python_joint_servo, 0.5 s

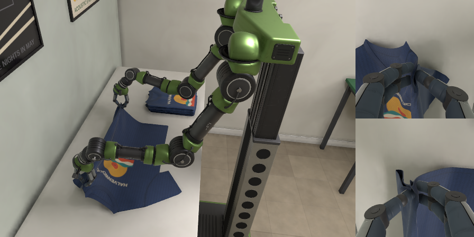R joints 15 22 74 19 -58 150, 668 -348 147, 5 0 -100, -98 -17 -5, 0, tips 0 -7 146, 12 10 147, -12 9 147. L joints 8 21 77 14 -57 159, 671 276 147, 5 0 -100, 98 -17 5, 1, tips 0 8 145, 12 -9 146, -12 -10 146. Torso joints 755. Base. Camera 221 1119 1175, 5 -80 -59, -99 -10 5
right.servo_j([0.269, 0.391, 1.299, 0.338, -1.012, 2.619])
right.gripper.move(0.000)
right.move_thumb(0.000, -0.007, 0.146)
right.move_index(0.012, 0.010, 0.147)
right.move_middle(-0.012, 0.009, 0.147)
left.servo_j([0.133, 0.358, 1.350, 0.240, -0.995, 2.779])
left.gripper.move(0.001)
left.move_thumb(0.000, 0.008, 0.145)
left.move_index(0.012, -0.009, 0.146)
left.move_middle(-0.012, -0.010, 0.146)
torso.move(0.755)
base.move(0.000, 0.000, 0.000)

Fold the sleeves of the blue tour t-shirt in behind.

right.servo_j([0.274, 0.352, 1.576, 0.350, -1.124, 2.670])
right.move_thumb(0.000, 0.025, 0.124)
right.move_index(0.012, -0.015, 0.133)
right.move_middle(-0.012, -0.015, 0.133)
left.servo_j([0.151, 0.325, 1.615, 0.255, -1.102, 2.795])
left.gripper.move(0.000)
left.move_thumb(0.000, -0.021, 0.126)
left.move_index(0.012, 0.015, 0.134)
left.move_middle(-0.012, 0.013, 0.134)
